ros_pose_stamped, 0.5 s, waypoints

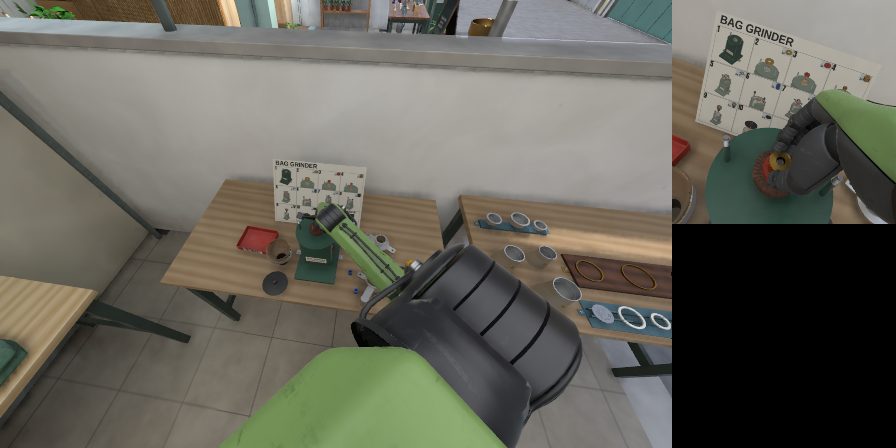R 529 -310 236, 26 21 -94, 64 -77 0, 20, tips 15 28 125, 24 62 127, 6 64 126, -10 40 67. Base. Head -40 53. Camera 106 -48 893, 46 -38 -80, -64 -77 0
pose: {position: {x: 0.5285, y: -0.3101, z: 0.2357}, orientation: {x: -0.927, y: -0.336, z: -0.158, w: 0.056}}
gripper: {position: 0.0202}
thumb: {thumb_x: 0.0150, thumb_y: 0.0278, thumb_z: 0.1250}
index: {index_x: 0.0240, index_y: 0.0624, index_z: 0.1266}
middle: {middle_x: 0.0062, middle_y: 0.0636, middle_z: 0.1259}
ring: {ring_x: -0.0104, ring_y: 0.0402, ring_z: 0.0665}
base: {forward: 0.0000, left: 0.0000, turn_left: 0.000}
head: {pan: -0.699, tilt: 0.929}

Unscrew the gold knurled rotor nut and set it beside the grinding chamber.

pose: {position: {x: 0.5298, y: -0.3086, z: 0.2357}, orientation: {x: -0.896, y: -0.440, z: -0.057, w: 0.025}}
gripper: {position: 0.0014}
thumb: {thumb_x: 0.0186, thumb_y: 0.0645, thumb_z: 0.1096}
index: {index_x: 0.0210, index_y: 0.0415, index_z: 0.1180}
middle: {middle_x: 0.0050, middle_y: 0.0481, middle_z: 0.1179}
ring: {ring_x: -0.0104, ring_y: 0.0403, ring_z: 0.0618}
base: {forward: 0.0002, left: 0.0000, turn_left: 0.000}
head: {pan: -0.696, tilt: 0.929}
